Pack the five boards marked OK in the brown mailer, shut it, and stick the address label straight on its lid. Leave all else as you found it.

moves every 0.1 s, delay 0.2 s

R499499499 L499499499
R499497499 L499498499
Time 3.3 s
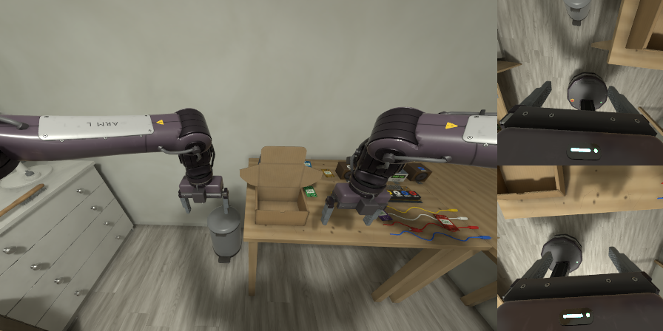C536 R569604323500600500600500498110e609514263 L468609338500600500600500499110e412523291 E501536

R499493499e498493503 L500493499e502494501
R500486499e499486503 L500486499e502487502
R500480498e499481503 L499480498e501482502
R499476498e498478502 L499476498e501479501
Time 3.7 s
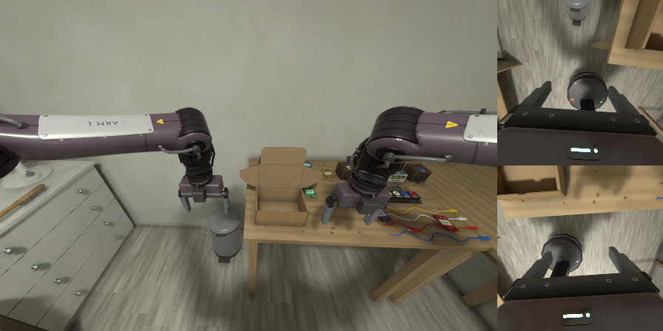C536 R569603323500600500600500499110e609514262 L468609338500600500600500499110e412524291 E501536

R499473499e497477501 L499474499e502477500
R500476499e497479502 L499476499e502479501
R500480499e498480503 L500479499e502481502
R499480499e498480503 L500480499e502481502
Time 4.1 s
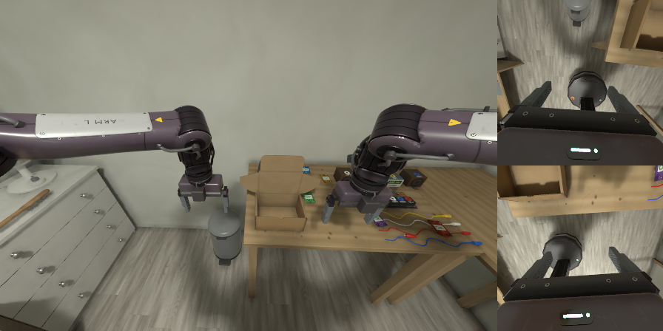C536 R569602323500600500600500499110e609514262 L468607338500600500600500499110e412524291 E501536

R499480499e498480503 L500480499e502481501
R500479498e498480503 L499480499e502481501
R500479498e498480503 L499480499e502481502
R499480499e498480503 L499480498e502481502
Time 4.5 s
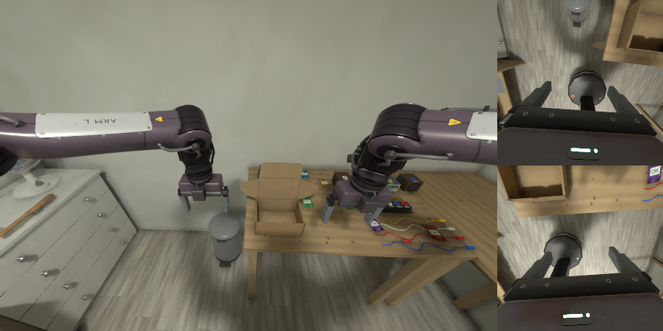C536 R569602323500600500600500498110e609514262 L468607338500600500600500499110e412524290 E501536

R499480499e498480503 L499480498e502481501
R499480499e498481503 L499481499e502482502
R499481499e498481503 L500481499e502482502
R500481499e498481503 L500481499e502482502
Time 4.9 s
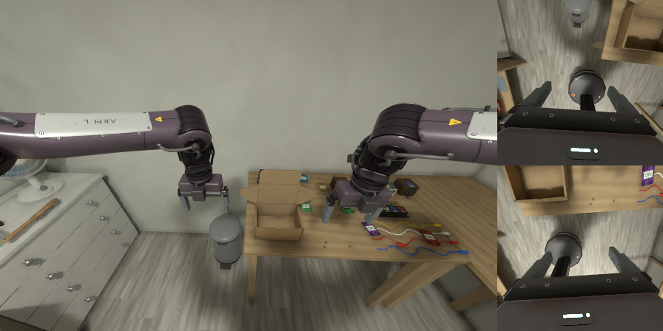C536 R569602323500600500600500499110e609514262 L468607338500600500600500499110e412524290 E501536

R500484498e499482504 L499483499e502483502
R499489498e499486505 L499489498e502487503
hold
hold
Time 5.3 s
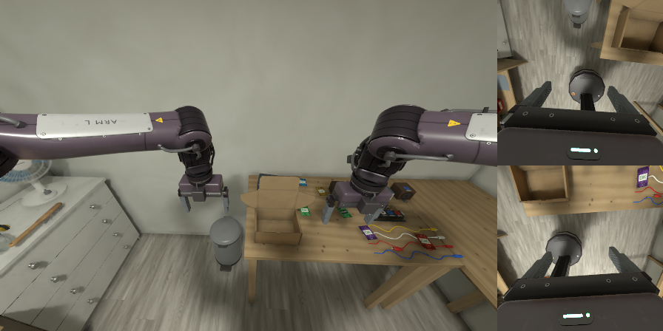C536 R569603323500600500600500499110e609514262 L468608338500600500600500499110e412524291 E501536

hold
hold
hold
hold
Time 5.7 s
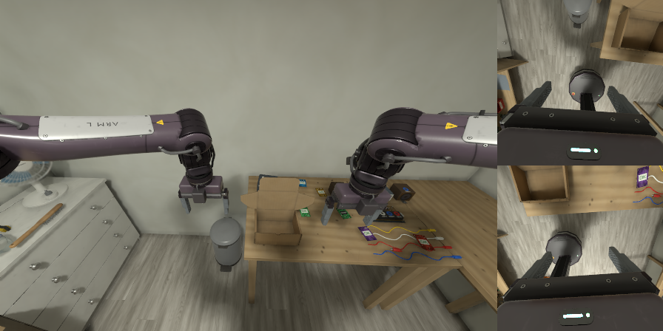C536 R569604323500600500600500498110e609514262 L468609337500600500600500499110e412523291 E501536

B504497501
B511493503
B518488506
L502501503 B524483508
B530479510
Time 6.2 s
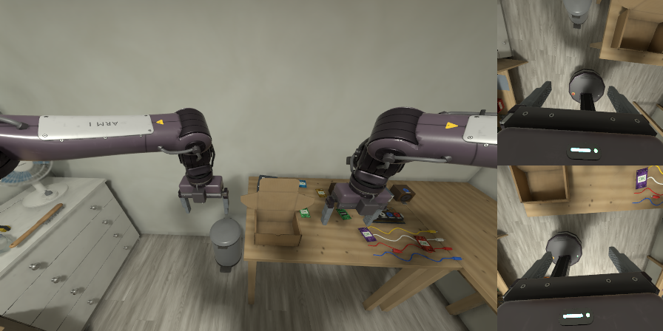C536 R569603324500600500600500499110e610514264 L468609338500600500600500499110e413523293 E501536

B535476511
B539473512
B542470513
B545469514
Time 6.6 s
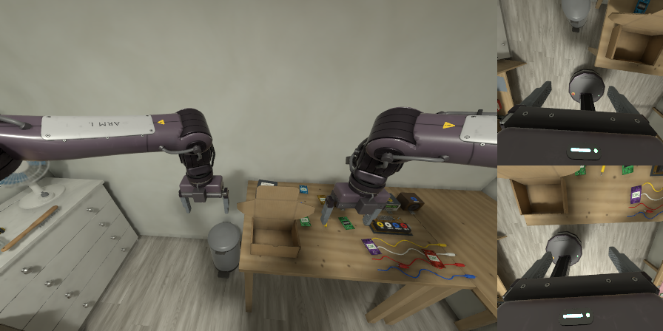C536 R569604324500600500600500498110e609514263 L468609338500600500600500499110e413523291 E501536

B546469515
B546469515
R499499499 B546469515
B544470514
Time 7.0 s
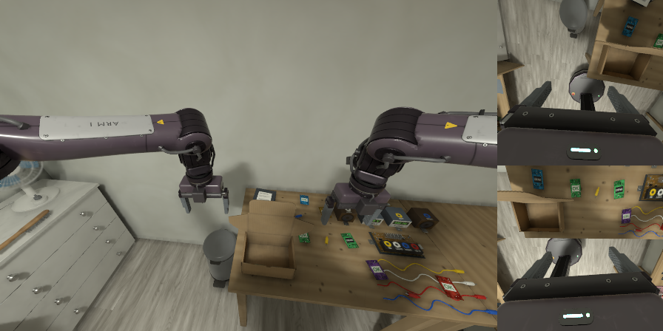C536 R569603323500600500600500499110e609514263 L468609338500600500600500499110e412523291 E501536

B541472513
B537474511
B532477510
B526482509
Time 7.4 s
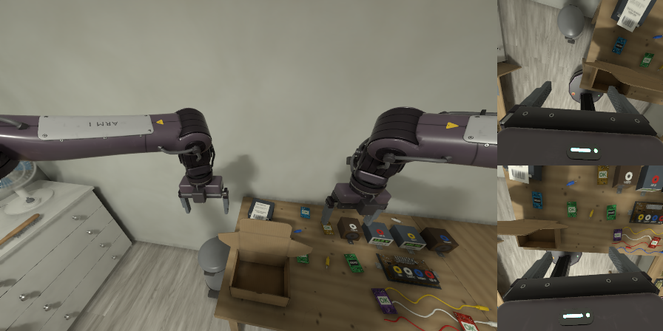C536 R569604323500600500600500499110e609514262 L468609337500600500600500499110e411523290 E501536

B521486507
B514490504
B507495502
hold
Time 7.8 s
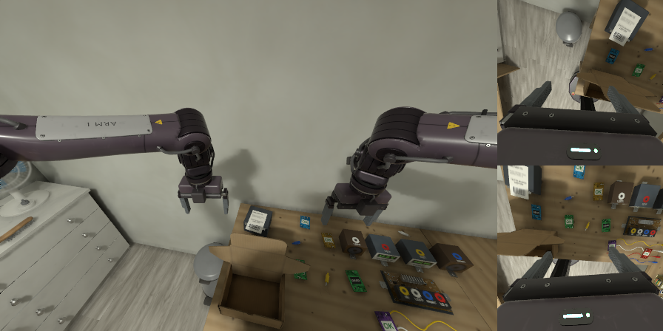C536 R569604323500600500600500499110e609514261 L468609337500600500600500499110e411523290 E501536

hold
hold
hold
hold
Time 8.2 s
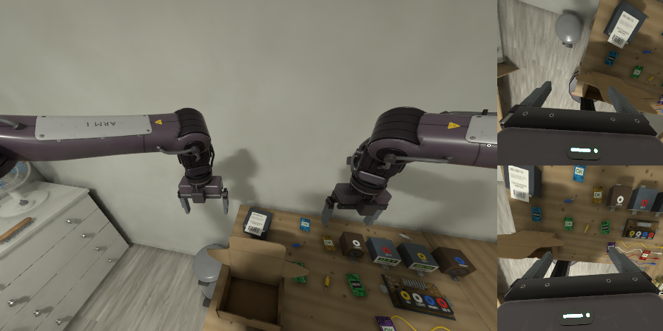C536 R569603323500600500600500499110e610514262 L468609337500600500600500499110e411523290 E501536

E499502
E489518
E473542
E460563
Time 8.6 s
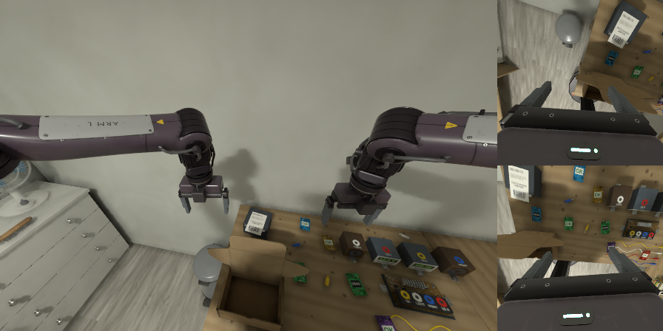C536 R569604323500600500600500499110e609514262 L468609338500600500600500499110e412523291 E501536

E459566
E471547
hold
hold
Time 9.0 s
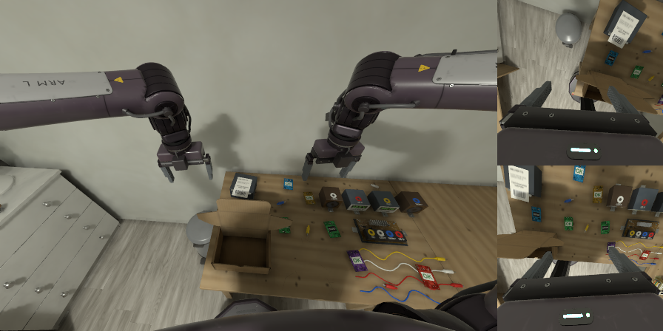C549 R555599334500600500599500513110e604509280 L453604334500600500599500513110e404519280 E493548

hold
hold
hold
hold
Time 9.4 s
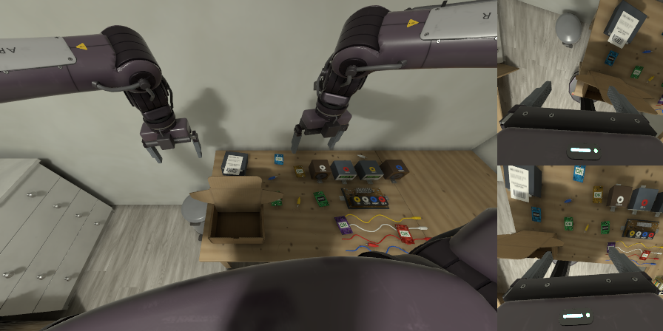C554 R549597338500600500598500518110e601507286 L448603333500600500598500518110e402517276 E490553

L494504503502505495500
L489509507504510490500
L483514511505513484500
L478517514506514480500
L476517515507514476500
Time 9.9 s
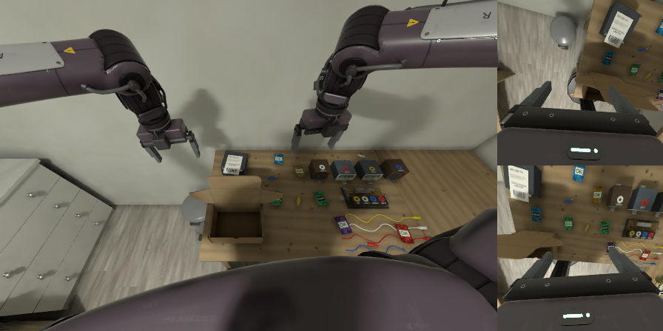C554 R549597338500600500598500518110e600507286 L445604335507600502599492511110e396520273 E490553

R500500499501500501462 L477516514507514474500
R502505502505499505500 L476516513508512473500
R503511506509497510500 L476515512509510473500e489527494
R505518510513497515500 L475513509510509473500e494526499
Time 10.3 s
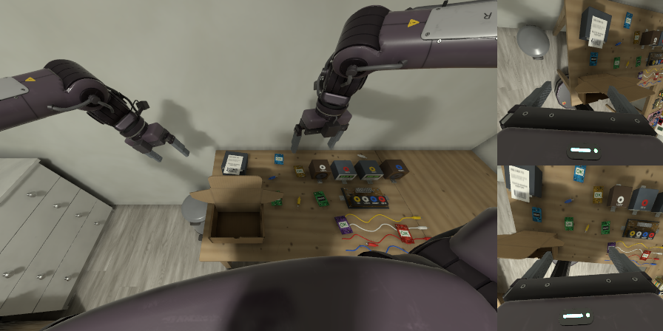C554 R550597338499600500598501518110e602508286 L436612342543590506590458487110e385532265 E490553

R506521513516497518500 L474511507512508473500e497530503
R506521514518498518500 L474509502514506473500
R505520514519499516500 L474507498515504474500
R504519513519501514500 L476504493517501475500
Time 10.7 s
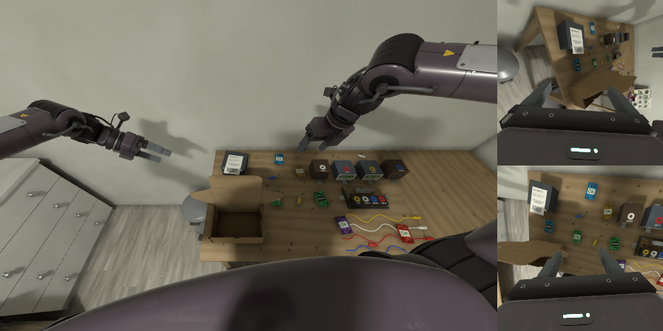C554 R551604343478596518596517524072e618523277 L424619346577563509562429467110e381544263 E490553

R504519514518503514500 L479501490517498477500
R504522515518505513500 L483499488514494481500
R506525517518507511500e497555465 L489498488511491485500
R507528518516510508500 L493498489509490488500
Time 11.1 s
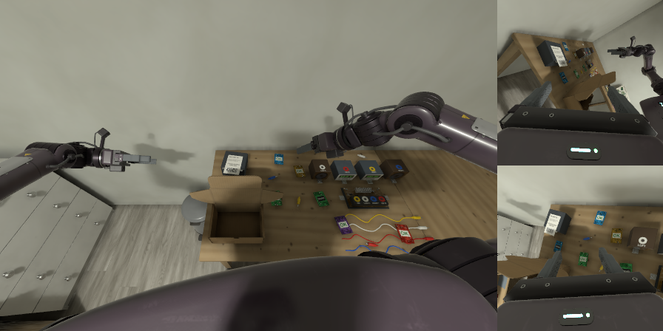C554 R552612349460582541591530530072e629555261 L414621345594531517535422449110e378561258 E490553

R506529520514513506500 L495499490507489491500
R504531522511514502500 L497500491505488495500
R502532522508515499500e486532507 L498500491503487498500
R498535525504516496500e476548511 L500500490503486501500
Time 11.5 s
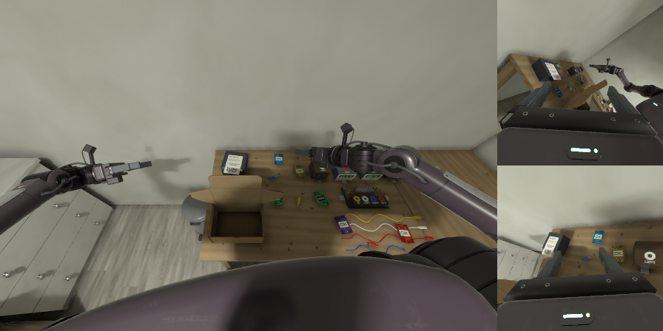C554 R555626359457560567590536525072e627575250 L409620340594505535526425439110e376573245 E490553

R493538527500515494500 L502501488502486505500
R488538529496512492500 L505502487501486512500
R486539531491509491500 L507504486500488519500
R485537533486506491500 L510506486500491524500
